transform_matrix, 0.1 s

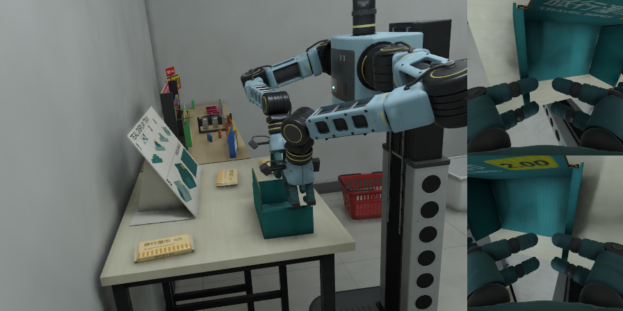R 319 102 84, 0 32 -95, 1 -95 -32, 15, tips 19 -16 109, 19 15 108, -19 15 108, -19 -15 108. L 317 239 83, 1 -32 -95, 1 -95 32, 14, tips 19 15 109, 19 -15 109, -19 -15 109, -19 15 108. Base. Camera 502 1117 507, -4 -95 -31, -99 8 -10
right matrix: 1.000 0.012 -0.004 0.319 0.013 -0.946 0.323 0.102 0.000 -0.323 -0.946 0.084; gripper: 0.015; thumb: 0.019 -0.016 0.109; index: 0.019 0.015 0.108; middle: -0.019 0.015 0.108; ring: -0.019 -0.015 0.108
left matrix: 1.000 0.010 0.008 0.317 0.012 -0.946 -0.325 0.239 0.004 0.325 -0.946 0.083; gripper: 0.014; thumb: 0.019 0.015 0.109; index: 0.019 -0.015 0.109; middle: -0.019 -0.015 0.109; ring: -0.019 0.015 0.108
base: 0.000 0.000 0.000

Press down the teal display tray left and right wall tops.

right matrix: 1.000 0.014 -0.002 0.319 0.014 -0.940 0.342 0.109 0.003 -0.342 -0.940 0.068; gripper: 0.009; thumb: 0.019 -0.013 0.107; index: 0.019 0.010 0.105; middle: -0.019 0.010 0.105; ring: -0.019 -0.010 0.105
left matrix: 1.000 0.011 0.003 0.317 0.011 -0.939 -0.344 0.233 -0.001 0.344 -0.939 0.068; gripper: 0.008; thumb: 0.019 0.012 0.108; index: 0.019 -0.010 0.107; middle: -0.019 -0.010 0.107; ring: -0.019 0.011 0.106
